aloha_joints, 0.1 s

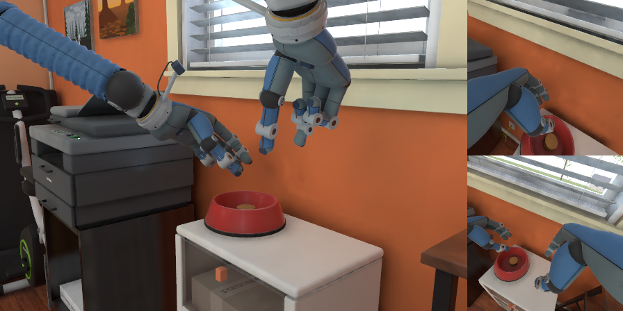R joints 116 19 53 70 -70 -36 45, 897 -66 1056, -3 28 -96, 99 11 1, 47, tips 27 24 198, 26 125 200, 11 70 120, -19 64 106. L joints 105 27 51 81 -138 -34 151, 969 164 957, 45 -56 -70, -76 -65 3, 60, tips 27 -32 198, 42 -118 199, 11 -117 199, -18 -65 106. Torso joints 247. Camera 346 -589 1169, 62 76 -19, 78 -63 0
[1.838, 0.477, 0.887, 1.408, -2.413, -0.593, 2.642, 0.39, 0.027, -0.032, 0.198, 0.042, -0.118, 0.199, 0.011, -0.117, 0.199, -0.018, -0.065, 0.106, 2.023, 0.340, 0.929, 1.226, -1.222, -0.622, 0.794, 0.31, 0.027, 0.024, 0.198, 0.026, 0.125, 0.200, 0.011, 0.070, 0.120, -0.019, 0.064, 0.106, 0.247]

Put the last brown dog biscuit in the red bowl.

[1.928, 0.580, 0.878, 1.595, -2.418, -0.650, 2.643, 0.39, 0.027, -0.031, 0.198, 0.042, -0.118, 0.199, 0.011, -0.118, 0.199, -0.018, -0.064, 0.106, 2.024, 0.340, 0.928, 1.227, -1.225, -0.620, 0.797, 0.31, 0.026, 0.025, 0.198, 0.026, 0.125, 0.200, 0.011, 0.070, 0.120, -0.019, 0.064, 0.106, 0.247]
